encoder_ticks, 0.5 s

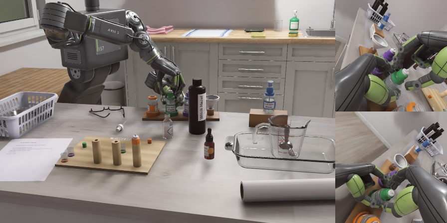R joints 115 42 -124 105 82 -37 37, 525 -133 101, 0 0 -100, 84 54 0, 35, tips 15 22 124, 24 72 125, 6 72 125, -10 40 66, -22 39 60. L joints 38 13 -68 99 -24 -48 146, 526 -130 62, 41 -88 -25, -91 -42 0, 32, tips 15 -23 124, 24 -70 126, 6 -71 125, -10 -43 56, -22 -42 51. Torso joints 422. Base. Camera 1337 -1301 512, -55 77 -32, 82 57 -3
3353,2522,641,3243,2976,1623,2464,35,15,22,124,24,72,125,6,72,125,-10,40,66,-22,39,60,2481,2194,1274,3169,1773,1501,3707,32,15,-23,124,24,-70,126,6,-71,125,-10,-43,56,-22,-42,51,422,0,0,2048

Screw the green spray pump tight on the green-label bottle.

3352,2520,641,3243,2972,1621,2474,22,15,29,124,24,64,125,6,65,125,-10,40,66,-21,39,59,2481,2194,1274,3169,1773,1501,3707,17,18,-45,118,23,-59,123,6,-60,121,-10,-43,56,-21,-41,51,422,0,0,2048
